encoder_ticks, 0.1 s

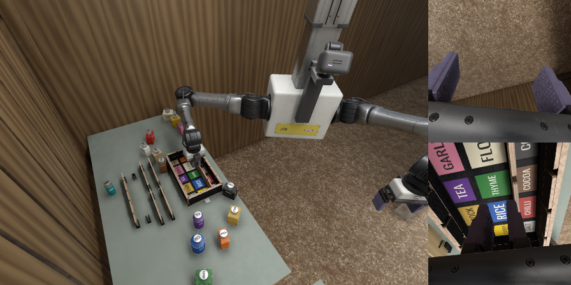R joints 105 115 -110 134 81 -90 -11, 232 -500 100, 0 0 -100, -53 85 0, 20. L joints 114 36 -97 89 110 -98 53, 552 192 334, 0 0 -100, 0 -100 0, 94. Torso joints 245. Camera 958 -348 961, -71 -5 -70, -8 100 0
3245,3353,794,3577,2969,1024,1921,20,3350,2457,942,3056,3295,936,2648,94,245

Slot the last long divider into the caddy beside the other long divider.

3265,3317,794,3465,2985,1024,1844,24,3350,2457,942,3056,3295,935,2648,94,245
